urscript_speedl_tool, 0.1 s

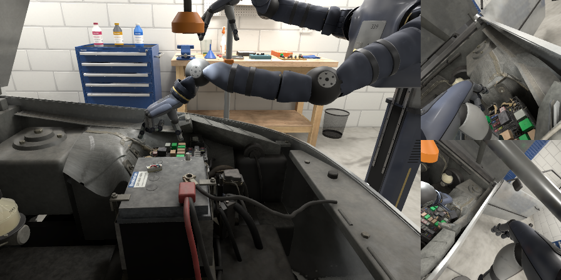R 29 39 931, 0 100 0, -100 0 -5, 96, tips 15 -12 123, 21 106 124, 4 106 125, -13 107 122, -28 104 102. L -144 307 707, -5 100 -1, 100 5 5, 72, tips 15 12 123, 15 -106 124, 7 -44 75, -10 -40 66, -21 -39 60. Camera 1173, 1 41 91, 100 -1 0

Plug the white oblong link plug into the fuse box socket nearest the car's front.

speedl(in_tool([0.000, 0.000, 0.000, 0.00, 0.00, 0.00]), a=5) # right
rq_move(0) # right
set_thumb([0.000, 0.000, 0.000]) # right
set_index([0.000, 0.000, 0.000]) # right
set_middle([0.000, 0.000, 0.000]) # right
set_ring([0.000, 0.000, 0.000]) # right
set_little([0.000, 0.000, 0.000]) # right
speedl(in_tool([-0.114, -0.001, -0.037, 0.00, 0.00, 0.00]), a=5) # left
rq_move(120) # left
set_thumb([0.000, -0.039, 0.009]) # left
set_index([0.000, 0.030, 0.010]) # left
set_middle([0.000, 0.000, 0.000]) # left
set_ring([0.000, 0.000, 0.000]) # left
set_little([0.000, 0.000, 0.000]) # left
